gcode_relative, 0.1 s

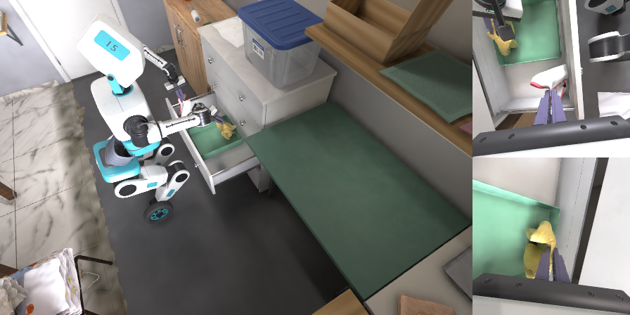R 581 -6 136, 63 -3 -78, 78 -4 63, 7. L 397 229 251, 11 -1 -99, -99 4 -11, 4. Base. Camera 57 -1156 1452, 27 52 -81, 86 -51 -4

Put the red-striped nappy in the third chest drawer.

T1 G91 G1 X-3.8 Y-0.5 Z-2.5 A-0.3 B0.4 C0.0 S5.4
T2 G91 G1 X6.3 Y-0.1 Z-3.9 A0.0 B-0.8 C0.0 S0.0
